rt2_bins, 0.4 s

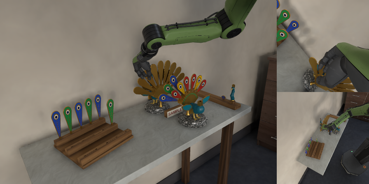R 349 -502 1033, -27 -27 -93, 60 -80 6, 17, tips 15 31 124, 24 63 125, 6 63 126, -10 40 66. Base. Camera 421 391 1317, -4 -93 -37, -100 6 -6

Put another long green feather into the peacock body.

0 180 131 116 144 101 135 209 128 128 128 128 128 128 128 128 128 128 128 128 128 128 128
